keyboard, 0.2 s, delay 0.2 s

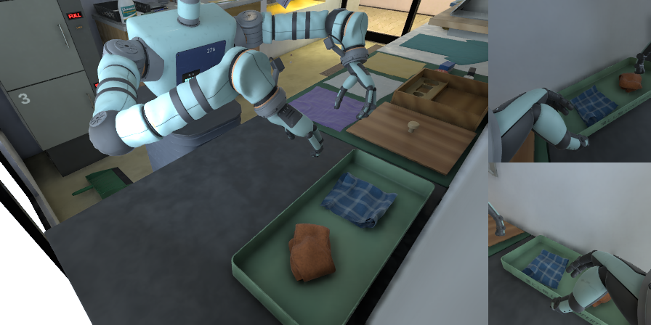R 123 353 481, 27 90 35, 71 7 -71, 50, tips 13 8 105, 17 71 106, 3 71 105. L 260 353 618, -35 90 -27, -71 -7 70, 50, tips 12 -8 105, 18 -70 106, 3 -71 106. Base. Camera 1310, -1 65 76, 100 1 0

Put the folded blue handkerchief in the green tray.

esc
